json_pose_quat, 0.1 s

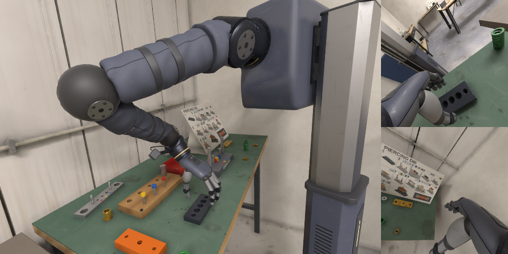R 378 -447 1212, 0 0 -100, 100 0 0, 96, tips 15 -12 123, 21 106 124, 4 106 125, -13 107 122, -28 104 102. L 160 280 866, 0 -1 -100, 91 41 -1, 70, tips 15 -4 124, 21 -89 125, 4 -89 125, -12 -90 122, -27 -89 109. Base. Camera -240 598 1206, 78 -59 -21, -62 -78 -8
{"right": {"position": [0.378, -0.447, 1.212], "rotation": [0.000, -0.707, -0.707, 0.000], "gripper": 0.096, "thumb": [0.015, -0.012, 0.123], "index": [0.021, 0.106, 0.124], "middle": [0.004, 0.106, 0.125], "ring": [-0.013, 0.107, 0.122], "little": [-0.028, 0.104, 0.102]}, "left": {"position": [0.160, 0.280, 0.866], "rotation": [0.001, 0.545, 0.838, -0.006], "gripper": 0.070, "thumb": [0.015, -0.004, 0.124], "index": [0.021, -0.089, 0.125], "middle": [0.004, -0.089, 0.125], "ring": [-0.012, -0.090, 0.122], "little": [-0.027, -0.089, 0.109]}, "base": [0.000, 0.000, 0.000]}

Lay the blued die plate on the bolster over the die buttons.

{"right": {"position": [0.378, -0.448, 1.212]}, "left": {"position": [0.159, 0.281, 0.863], "rotation": [0.001, 0.548, 0.836, -0.004], "ring": [-0.013, -0.090, 0.122], "little": [-0.028, -0.092, 0.108]}}
